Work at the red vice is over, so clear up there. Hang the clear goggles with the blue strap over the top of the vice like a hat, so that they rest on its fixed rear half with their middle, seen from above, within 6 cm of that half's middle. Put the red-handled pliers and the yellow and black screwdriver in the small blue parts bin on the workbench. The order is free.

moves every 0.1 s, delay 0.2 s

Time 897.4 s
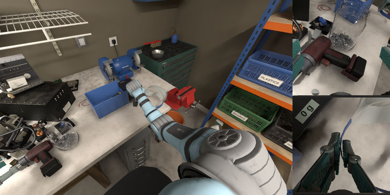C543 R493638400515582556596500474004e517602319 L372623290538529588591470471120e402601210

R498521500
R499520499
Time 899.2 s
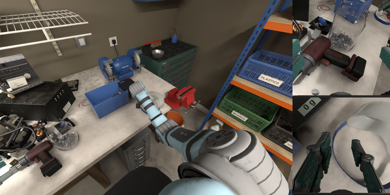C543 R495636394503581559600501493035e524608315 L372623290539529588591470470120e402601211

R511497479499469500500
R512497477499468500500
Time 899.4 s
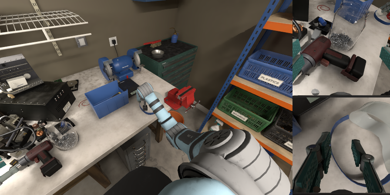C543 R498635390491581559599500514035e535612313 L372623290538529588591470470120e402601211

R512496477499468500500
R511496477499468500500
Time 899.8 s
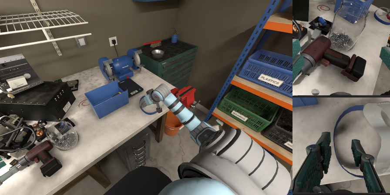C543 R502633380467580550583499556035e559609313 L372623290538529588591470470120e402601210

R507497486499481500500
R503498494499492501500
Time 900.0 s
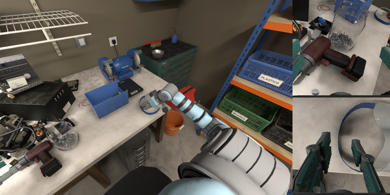C543 R505632375458581541569499573035e570603313 L372623290538529588591470470120e402601210

hold
hold
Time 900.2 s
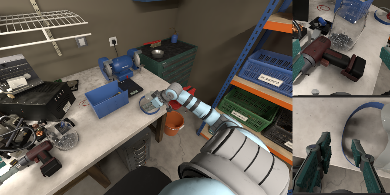C543 R506632373453581536560499580035e577598314 L372623290538529588591470470120e402601211

R498517503499498500500
R496532505499497500500
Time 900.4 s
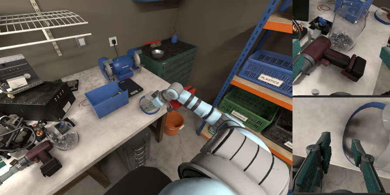C543 R506632373452581535560500580035e578597314 L372623290538529588591470470120e402601210

R495533505500498500500
R496526504
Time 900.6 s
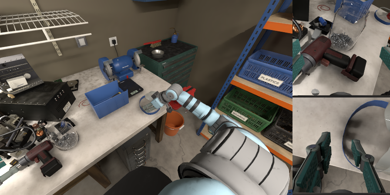C543 R505638374451581533558501582035e574601312 L372623290538529588591470471120e402601210

R496520503
R496517502
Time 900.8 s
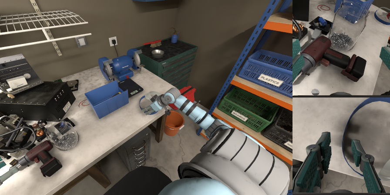C543 R504643375451581533557501582035e573603311 L372623290538529588591470471120e402601210

R498510501
hold
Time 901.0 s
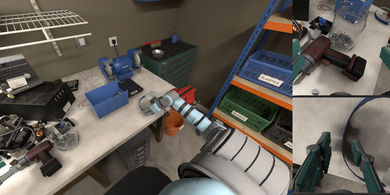C543 R504647375451581533557501582035e570606310 L372623290538529588591470471120e402601210

hold
R500500499500500500465
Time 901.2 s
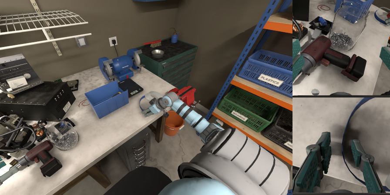C543 R503649376451581533557500582035e568607309 L372623290538529588591470471120e402601210

hold
R500500500
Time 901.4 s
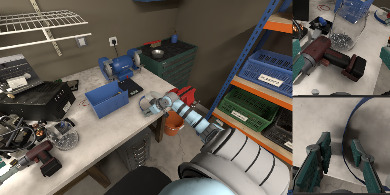C543 R503649376452581534557500582035e568607309 L372623290538529588591470470120e402601210

hold
hold
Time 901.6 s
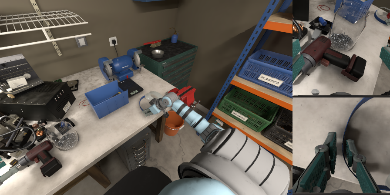C543 R503649376451581534557500582007e568607309 L372623290538529588591470470120e402601210

hold
hold
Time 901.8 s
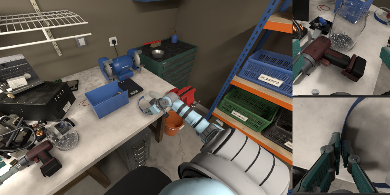C543 R503649376451581533557500582004e568607309 L372623290538529588591470470120e402601210

hold
R501486504500501499500
R502471510500503498500
R505461520501506497500
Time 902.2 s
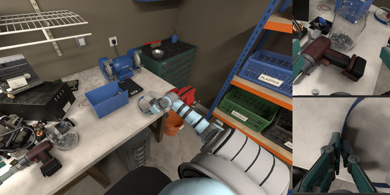C543 R503649376451581533557500582003e568607309 L372623290538529588591470470120e402601210

R508459528501510496500
R512456531501513496500
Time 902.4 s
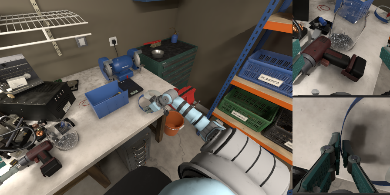C543 R504643377453582534559500581003e568605312 L372623290538529588591470470120e402601210

R514456529501515496500
R517458527501517497500
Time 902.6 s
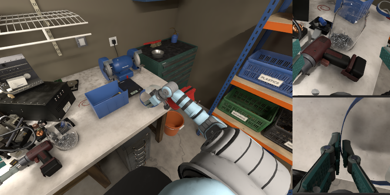C543 R505635383458583537564498577003e567602317 L372623290538529588591470471120e402601210

R520463524501519498500
R522470524500521498500
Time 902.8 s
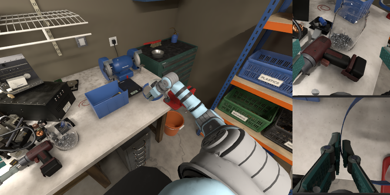C543 R508625389464584541572496569003e564598321 L372623290538529588591470471120e402601210

R523475526500523498500
R524483527499526499500
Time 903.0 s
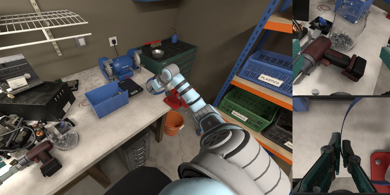C543 R514616395473584546583496556003e561593326 L372623290538529588591470471120e402601210

R525490528500528499500
R527498528500530498500
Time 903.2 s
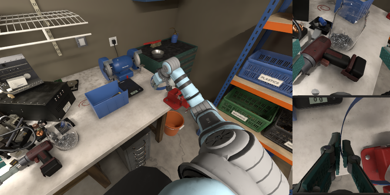C543 R517612400479585548589496546003e558592328 L372623290538529588591470471120e402601210

R527505525499530498500
R527509520499531497500
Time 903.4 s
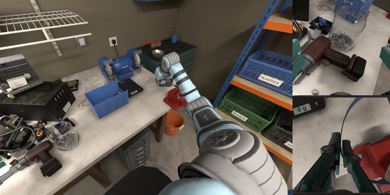C543 R522610406489586550596497527003e554590331 L372623290538529588591470471120e402601210

R526511513499532494500
R525511507499532491500
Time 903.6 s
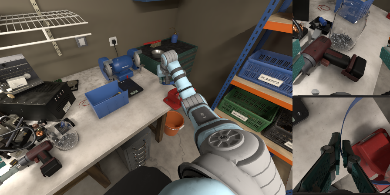C543 R530612412503587549600496501003e546586334 L372623290538529588591470471120e402601210

R522509501498531489500
R518504495499528487500
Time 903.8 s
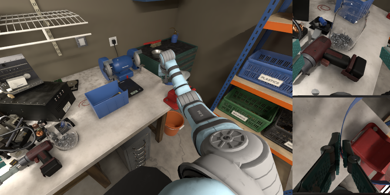C543 R534614414514588546598493484003e543585335 L372623290538529588591470471120e402601210

R514500492500524485500
R507499494500514489500
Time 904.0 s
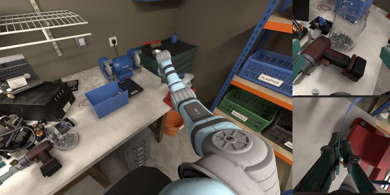C543 R539616415529587539592486463003e537582336 L372623290538529588591470471120e402601210

R502499497500505495500
R500499499
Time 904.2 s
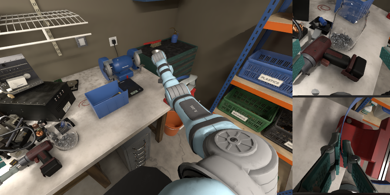C543 R542616413544584532582477447003e531578337 L372623290538529588591470471120e402601210

hold
R501501500
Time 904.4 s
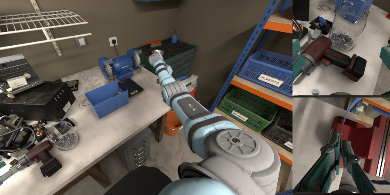C543 R542616413549582530578474443003e529576338 L372623290538529588591470471120e402601210

R500510500
R500518499
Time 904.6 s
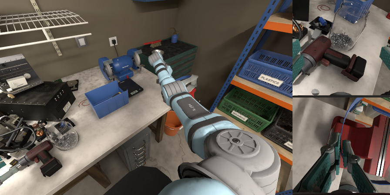C543 R542616413549582530578474443003e529576338 L372623290538529588591470470120e402601210

R500520499
R500516500
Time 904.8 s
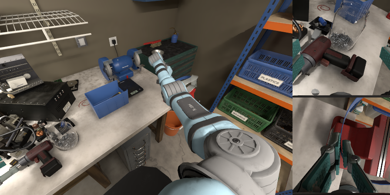C543 R542618413549582530578474443003e528576338 L372623290538529588591470470120e402601210

R499509500
R499503500500500500529
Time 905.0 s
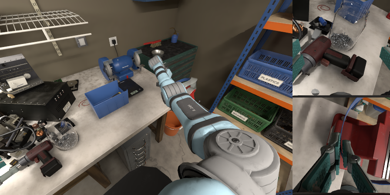C543 R542622413549582530578474443003e529577337 L372623290538529588591470470120e402601210

hold
hold
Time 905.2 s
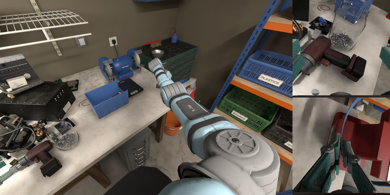C543 R542625413550581530578473443003e528577337 L372623290538529588591470470120e402601210

hold
hold
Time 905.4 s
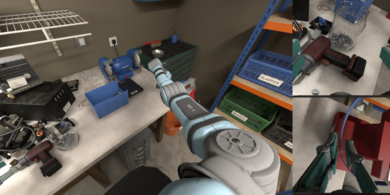C543 R542625413550581530578473443021e528577337 L372623290538529588591470470120e402601210

hold
R500488499
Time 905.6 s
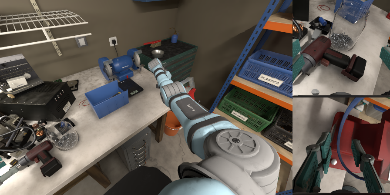C543 R542625413550581530578473443035e528577337 L372623290538529588591470470120e402601210

R499475500
R496470500500499501503
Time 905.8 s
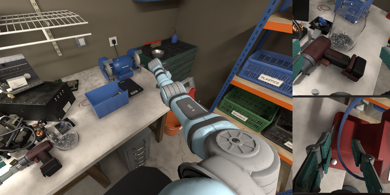C543 R542624413550581530578473443035e528577337 L372623290538529588591470470120e402601210

R490471499501499501511
R477472500502498503500
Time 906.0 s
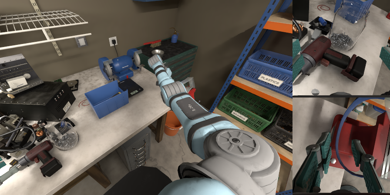C543 R542618413549582530578474443035e528576337 L372623290538529588591470470120e402601210

R464473501502498504509
R456473501502497505500
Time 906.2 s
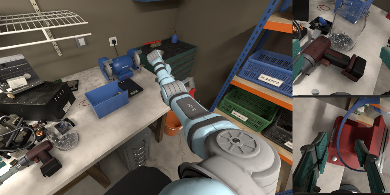C543 R539612413548582532579476444046e528576338 L372623290538529588591470470120e402601210

R454473500503496505511
R454473500503496505500
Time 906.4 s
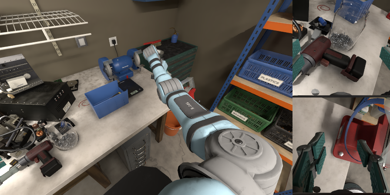C543 R531607413544583534581479445056e524573338 L372623290538529588591470471120e402601210

R459476500503497505500
R474484500502498504500
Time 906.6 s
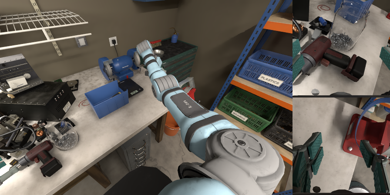C543 R521601413540584537583483447065e519569337 L372623290538529588591470471120e402601210

R490494501
hold
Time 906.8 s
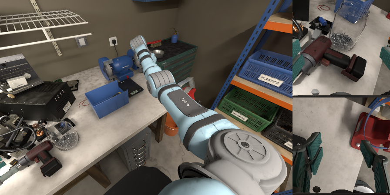C543 R512596413536584540585487449065e514562337 L372623290538529588591470471120e402601210

hold
hold
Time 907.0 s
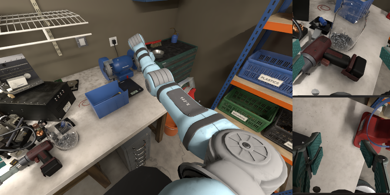C543 R512596414536584540585488449065e513562337 L372623290538529588591470470120e402601211

hold
hold
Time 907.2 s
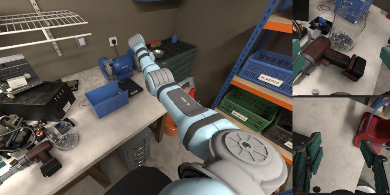C543 R512596414536585540585488449065e513562336 L372623290538529588591470470120e402601210

hold
hold
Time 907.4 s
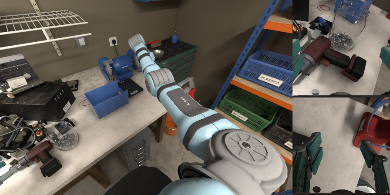C543 R512596414536585540585488449065e513562337 L372623290538529588591470470120e402601210

hold
hold
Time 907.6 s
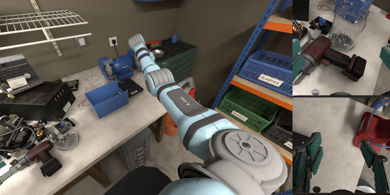C543 R512596414536584540585488449065e514562337 L372623290538529588591470470120e402601210

hold
hold
